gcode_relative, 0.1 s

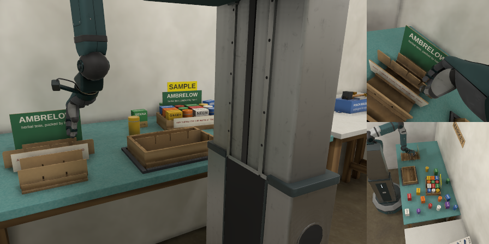R 249 -440 93, 19 2 -98, 10 -99 0, 12, tips 15 33 124, 21 60 125, 4 61 125. Base. Camera 278 402 322, -42 -87 -25, -90 43 0

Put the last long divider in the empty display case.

G91 G1 X0.0 Y0.0 Z0.0 A0.0 B0.0 C0.0 S12.2
M100 (base) 22.9 -0.1 -0.8
